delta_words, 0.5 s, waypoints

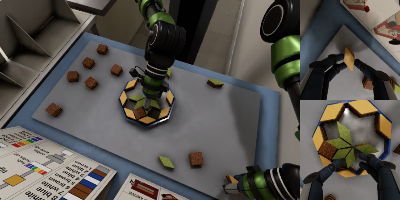R 11 514 253, 0 100 0, 44 0 90, 42, tips 0 -30 146, 12 29 147, -12 29 147. L 253 523 -16, 0 100 0, -97 0 -24, 17, tips 0 17 145, 12 -21 147, -12 -13 147. Base. Camera 587, 0 90 44, 100 0 0

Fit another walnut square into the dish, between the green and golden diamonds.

R left 187 up 14 away 73 cw 8 open 1i500500500m500500500 L left 79 up 27 away 136 ccw 9 close 15t500496500i500503499m500503499 B500500500
